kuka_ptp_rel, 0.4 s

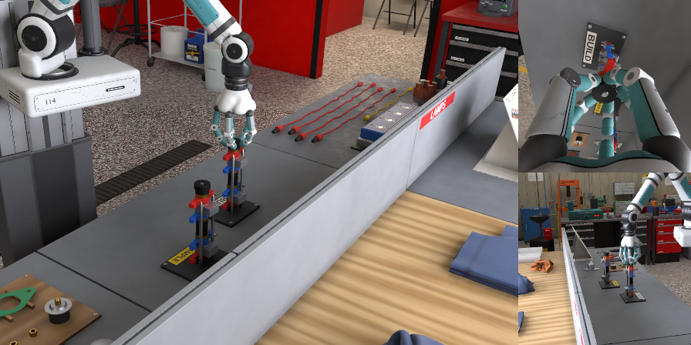R joints -38 30 108 0 42 62, 456 312 1040, 0 0 -100, 92 -39 0, 29, tips 0 -22 146, 17 -13 146, 18 14 145, -8 22 146, -22 1 145. Torso joints 812. Camera 1576 -613 1670, -66 60 -44, 65 75 5

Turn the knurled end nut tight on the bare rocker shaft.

PTP_REL {A1 0.04, A2 -0.03, A3 0.09, A4 0.13, A5 -0.24, A6 2.11}
GRIP(14.0)
SET_index({index_x 1.5, index_y 3.5, index_z -0.6})
SET_middle({middle_x -3.2, middle_y 1.8, middle_z -0.2})
SET_ring({ring_x -2.3, ring_y -1.4, ring_z -0.3})
SET_little({little_x 1.4, little_y -5.2, little_z -1.0})
